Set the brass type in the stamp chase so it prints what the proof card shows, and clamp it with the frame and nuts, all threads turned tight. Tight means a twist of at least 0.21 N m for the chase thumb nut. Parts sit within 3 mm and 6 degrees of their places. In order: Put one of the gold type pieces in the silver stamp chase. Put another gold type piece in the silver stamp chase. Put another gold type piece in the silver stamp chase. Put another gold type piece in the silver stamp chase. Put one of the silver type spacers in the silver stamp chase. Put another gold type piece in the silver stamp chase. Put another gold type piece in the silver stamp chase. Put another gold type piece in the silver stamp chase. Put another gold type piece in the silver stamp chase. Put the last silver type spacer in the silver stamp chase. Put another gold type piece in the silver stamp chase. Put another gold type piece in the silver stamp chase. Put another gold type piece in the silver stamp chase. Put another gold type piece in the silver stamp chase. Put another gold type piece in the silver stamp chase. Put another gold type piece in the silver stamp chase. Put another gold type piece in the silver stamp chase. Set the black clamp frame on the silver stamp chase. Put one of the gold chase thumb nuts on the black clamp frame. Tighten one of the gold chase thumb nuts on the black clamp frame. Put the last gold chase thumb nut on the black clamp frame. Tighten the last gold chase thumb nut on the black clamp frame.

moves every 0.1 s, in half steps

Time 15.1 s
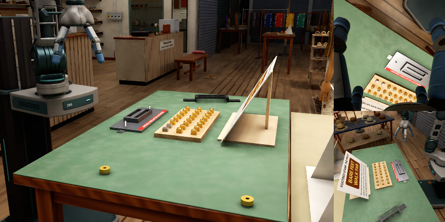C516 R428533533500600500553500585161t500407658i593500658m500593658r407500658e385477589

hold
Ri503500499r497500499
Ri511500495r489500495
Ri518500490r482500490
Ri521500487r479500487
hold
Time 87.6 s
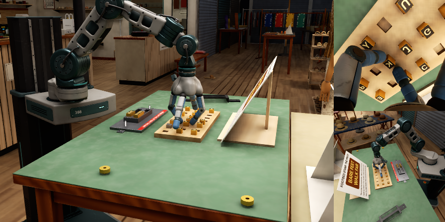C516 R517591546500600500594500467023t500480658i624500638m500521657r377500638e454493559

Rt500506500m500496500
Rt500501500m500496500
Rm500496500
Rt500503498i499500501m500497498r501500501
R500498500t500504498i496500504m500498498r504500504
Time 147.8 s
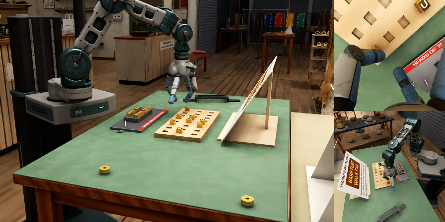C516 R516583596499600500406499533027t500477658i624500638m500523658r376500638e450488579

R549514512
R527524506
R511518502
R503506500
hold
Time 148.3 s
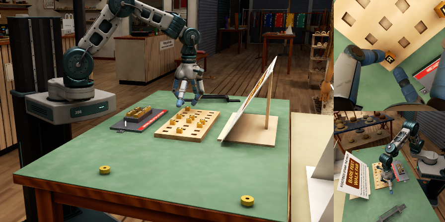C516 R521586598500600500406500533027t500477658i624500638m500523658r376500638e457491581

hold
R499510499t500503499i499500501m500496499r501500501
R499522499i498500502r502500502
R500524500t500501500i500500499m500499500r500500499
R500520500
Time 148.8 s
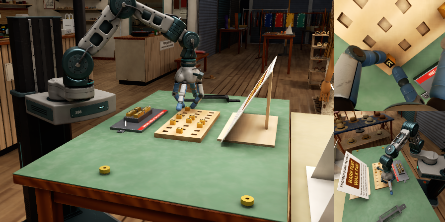C516 R521590598500600500406500533023t500479657i623500639m500521657r377500639e458492581

R500512500
hold
R499500499
Rt500505500m500495500
hold
Rt500505500m500495500
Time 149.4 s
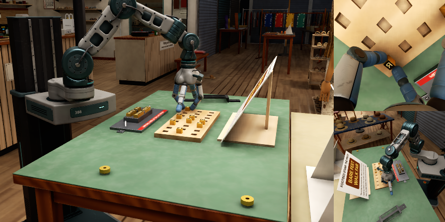C516 R521591597500600500406500533018t500482658i624500638m500519658r376500638e459493581

Rt500506500m500495500
Rt500502499m500497499
Rt500502498i498500502m500497498r502500502
R500498500i497500503r503500503
R500484500i496500503
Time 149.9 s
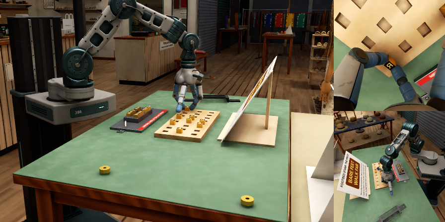C516 R521591597500600500406500533015t500483657i623500639m500517658r377500639e459493581

R500468500r503500502
R494456500i498500502
R486452498i496500503r502500501
R464462494r504500503
R443476491
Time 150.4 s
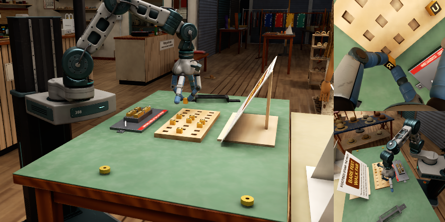C516 R517581597500600500406500533015t500483657i617500644m500517657r381500642e452488580

R422488488
R406494487
R397496485
R396496483
R397498485
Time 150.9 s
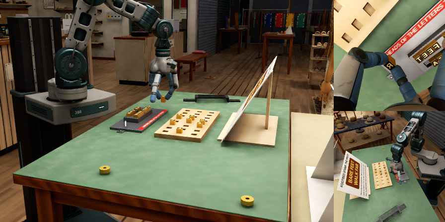C516 R493579593501600500406501533015t500483657i616500644m500517657r384500645e432481574

R402498486
R414498487
R433502490
R457512493
R476520497
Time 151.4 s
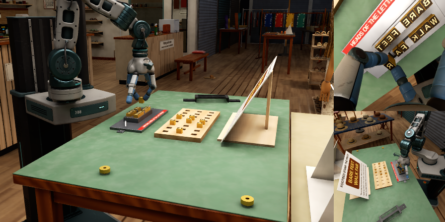C516 R473580591501600500406501533015t500483657i616500644m500518657r384500645e415478569

R490516499
hold
hold
hold
R501508501
R501516501
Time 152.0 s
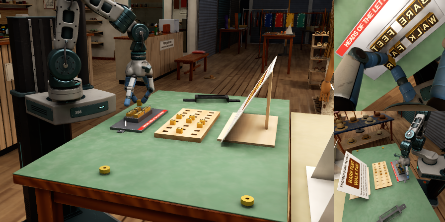C516 R472583591500600500406500533015t500483657i616500644m500518657r384500645e416478569

R500516500
R499512499
R498506496
R500502494
hold
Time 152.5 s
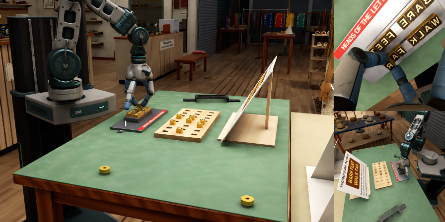C516 R472586590500600500406500533015t500483657i616500644m500518657r384500645e417478570

R500500500
R499506501
R499510501
R500508500
hold
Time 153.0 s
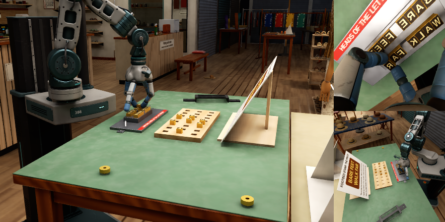C516 R472587590500600500406500533015t500483657i616500644m500518657r384500645e418478570

Rt500501500m500496498
hold
hold
hold
Rm500498499
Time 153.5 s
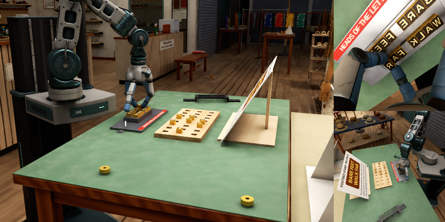C516 R472587590500600500406500533015t500483658i616500644m500517657r384500645e418478570

Rt500500499m500501500
Rt500498500m500502500
Rt500497500m500502500
hold
hold
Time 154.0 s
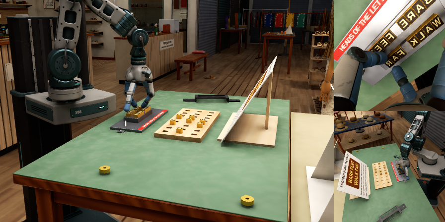C516 R472587590500600500406500533018t500482657i616500644m500519657r384500645e418478570

R501492501
R503474503t500498501
R513464509500504500500t500487500i503500498m500512500r497500498
R529468521501512501500t500476500i505500496m500524500r495500496
R547480538501522501500t500474500i506500495m500526500r494500495
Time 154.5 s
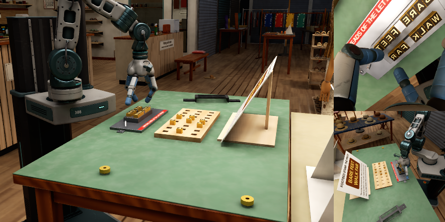C516 R475581592500600500407500537040t500469658i619500643m500529658r382500643e418478570

R562490551499528501500t500483500i505500496r495500496
R572498561499534501500r496500497
R582500567500538500500i502500498
R588500570501540499500e581530545
R589500571501540499500e583532549
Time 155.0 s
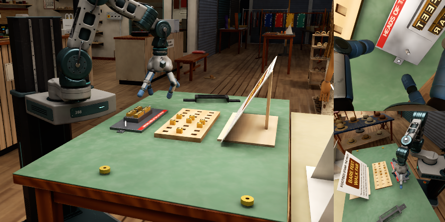C516 R495580608499600500423499564076t500453658i624500638m500547657r376500638e437482580

R587502571501540499500
R590502574500538497500
R588500573499538499500
R587498571501540499500
R588500570501540499500
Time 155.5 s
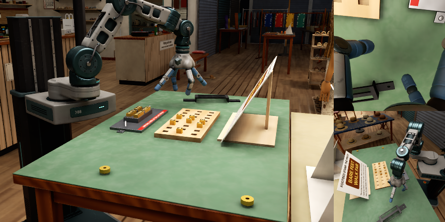C516 R518580627499600500452499588076t500453658i624500638m500547657r376500638e459491594

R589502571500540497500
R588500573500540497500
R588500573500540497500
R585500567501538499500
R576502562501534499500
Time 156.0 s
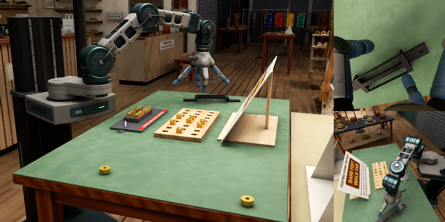C516 R541580645499600500486500599076t500453658i624500638m500547657r376500638e479503612

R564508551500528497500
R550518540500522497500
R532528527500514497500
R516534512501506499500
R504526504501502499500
